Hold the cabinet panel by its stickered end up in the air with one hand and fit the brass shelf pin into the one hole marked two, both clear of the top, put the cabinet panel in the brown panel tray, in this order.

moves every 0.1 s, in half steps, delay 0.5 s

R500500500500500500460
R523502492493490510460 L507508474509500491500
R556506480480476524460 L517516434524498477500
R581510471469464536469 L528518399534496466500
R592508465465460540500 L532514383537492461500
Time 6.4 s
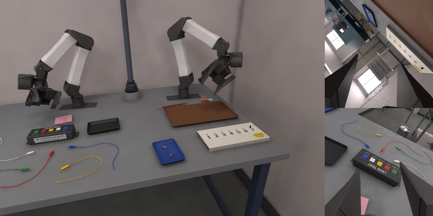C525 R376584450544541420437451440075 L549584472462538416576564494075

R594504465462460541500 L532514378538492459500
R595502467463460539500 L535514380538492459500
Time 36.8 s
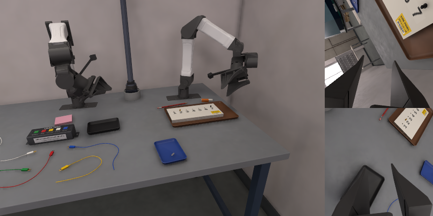C525 R438577459561574528578451460045 L568588470472551419557577529054

hold
hold
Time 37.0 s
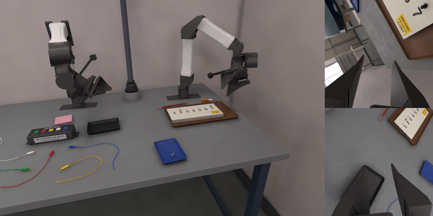C525 R438577459561574528578451460045 L568587470472551419557577529054

hold
hold
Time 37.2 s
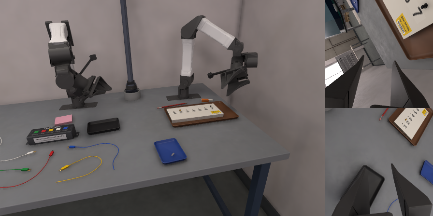C525 R438577459561574528578451460045 L568587470472551419557577529054

hold
hold
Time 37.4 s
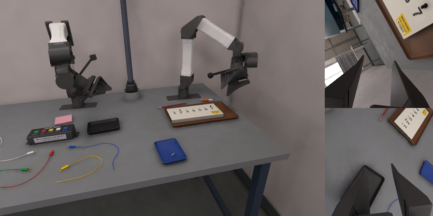C525 R438577459561574528578451460045 L568587470472551419557577529054

hold
hold
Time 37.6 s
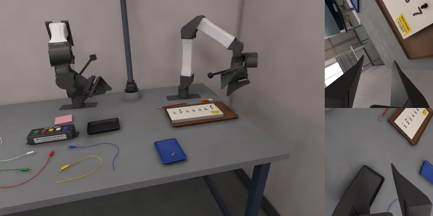C525 R438577459561574528578451460045 L568587470472551419557577529054

hold
hold
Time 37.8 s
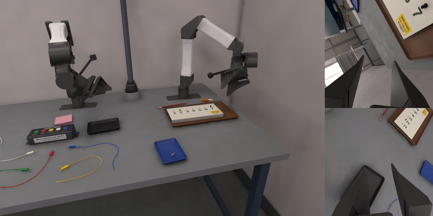C525 R438577459561574528578451460045 L568587470472551419557577529054

done
